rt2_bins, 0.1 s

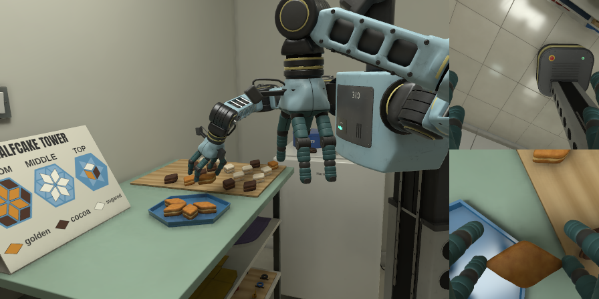R 489 -288 93, 28 -40 -87, -80 -59 1, 70, tips 19 -43 131, 19 43 131, -19 44 131, -19 -44 131. L 360 337 270, 0 0 -100, 0 -100 0, 112, tips 19 66 131, 19 -66 131, -19 -66 131, -19 66 131. Base. Camera 545 885 419, -11 -97 -21, -99 12 -4

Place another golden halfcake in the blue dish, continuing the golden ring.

0 131 139 125 128 128 123 95 128 128 128 128 128 128 128 128 128 128 128 128 128 128 128 128 128 128 0 128 128 128 128 128 128 128 128 128 128 128 128 128 128 128
